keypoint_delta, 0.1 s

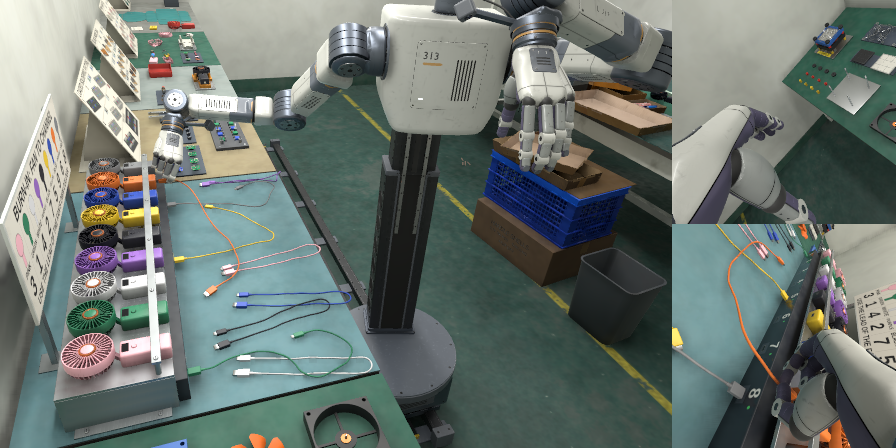R -444 695 1270, -33 93 -17, 33 -6 -94, 0, tips 18 40 106, 20 51 108, 7 45 63, -10 43 56, -22 41 51. L 279 293 692, 0 100 0, -4 0 100, 96, tips 15 12 123, 21 -106 124, 4 -106 125, -13 -107 122, -28 -104 102. Base. Camera 791, 3 54 84, 100 -5 0

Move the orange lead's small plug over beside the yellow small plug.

R501501481487496534487503534t501510495i502491494r499501500l500500500 L497501499501499500501499500 B500500500
